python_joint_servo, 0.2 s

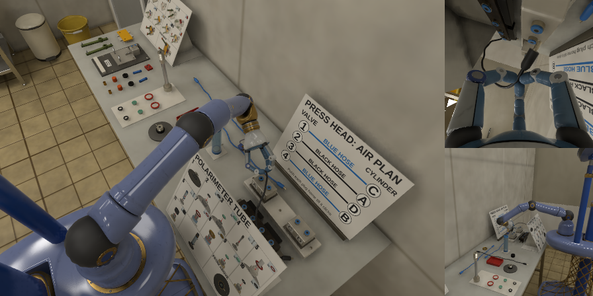R joints -18 71 15 55 -60 102 61, 584 35 155, -14 -87 -48, 96 -24 15, 5, tips 0 -11 132, 7 6 132, -9 6 132. Torso joints 593. Base. Camera 201 -321 982, 30 51 -81, 86 -50 0
arm.servo_j([-0.307, 1.239, 0.259, 0.966, -1.039, 1.783, 1.061])
arm.gripper.move(0.005)
arm.move_thumb(0.000, -0.011, 0.132)
arm.move_index(0.007, 0.006, 0.132)
arm.move_middle(-0.009, 0.006, 0.132)
torso.move(0.593)
base.move(0.000, 0.000, 0.000)

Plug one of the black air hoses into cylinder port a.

arm.servo_j([-0.300, 1.231, 0.258, 1.007, -1.035, 1.763, 1.085])
arm.gripper.move(0.000)
arm.move_thumb(0.000, -0.007, 0.130)
arm.move_index(0.002, 0.001, 0.128)
arm.move_middle(-0.004, 0.003, 0.128)
